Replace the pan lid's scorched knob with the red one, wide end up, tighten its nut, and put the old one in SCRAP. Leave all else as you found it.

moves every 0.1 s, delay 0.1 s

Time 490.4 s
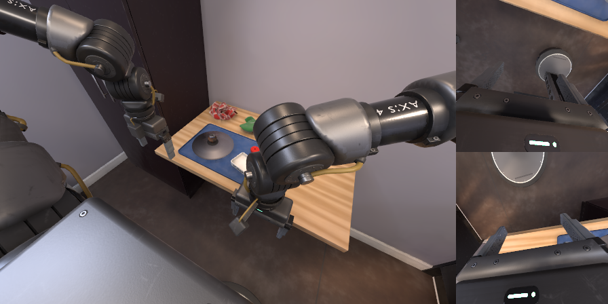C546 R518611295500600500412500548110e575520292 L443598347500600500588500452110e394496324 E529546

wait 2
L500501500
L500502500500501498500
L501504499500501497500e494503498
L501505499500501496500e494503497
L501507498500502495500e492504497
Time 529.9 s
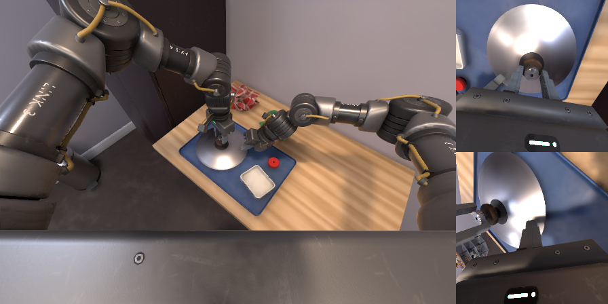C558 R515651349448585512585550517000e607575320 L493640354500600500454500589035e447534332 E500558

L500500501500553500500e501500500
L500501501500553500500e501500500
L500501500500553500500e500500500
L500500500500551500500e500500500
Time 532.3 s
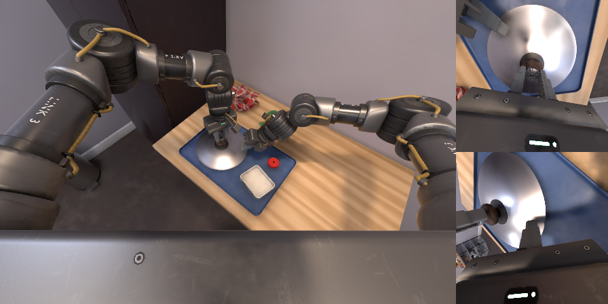C558 R515652349448584512585550517000e606575320 L493640353500600500421500438027e440547334 E500558

L499500502500447500500e500497499
L499500501500447500500
Re499502500 L499500501500446500500e500498500
L499500501500446500500
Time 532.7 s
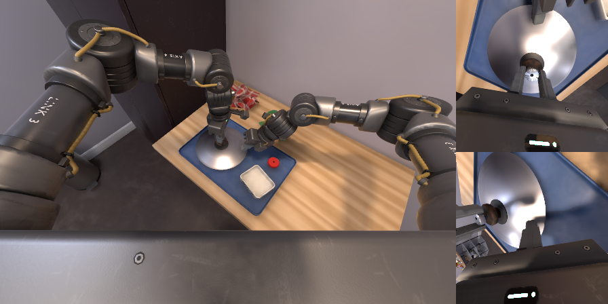C558 R515651349448584512585550517000e607575320 L493639353501600500487500401027e440546334 E500558

L499500501500447501500e502498500
L500500501500447500500e501499499
L500500501500447500500e501496500
L500499501500447500500
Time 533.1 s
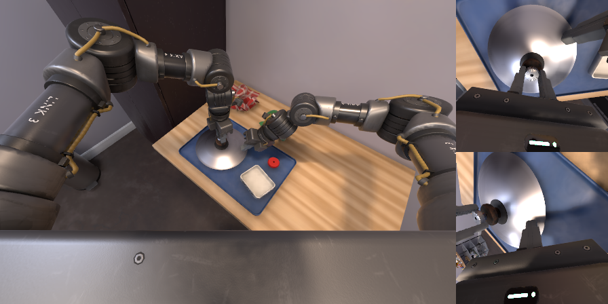C558 R515651349448584512585550517000e607575320 L493639354500600500561500421027e440546334 E500558

L500499501500447500500e500500500
L499500500500449500500e499500500
L500499500500458500500
L500498501500470500500
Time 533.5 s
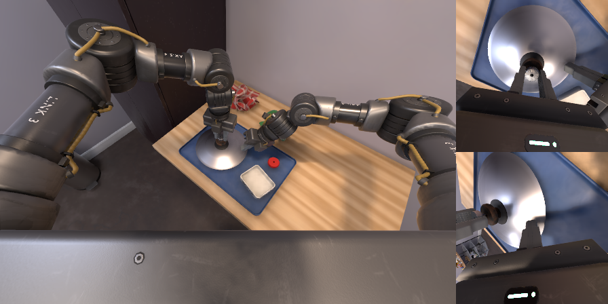C558 R515652349448585512585550517000e606576320 L493639354500600501598500479027e440547334 E500558

L500500500500483500500
hold
hold
L500500501499500500500
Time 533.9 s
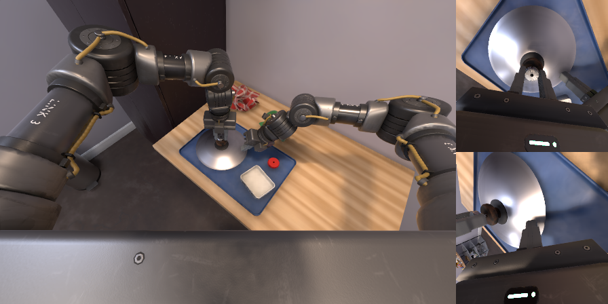C558 R515652349448585512585550517000e607576320 L493639353500600501600500494027e440549334 E500558

hold
hold
L500492500
R501504499 L498484501
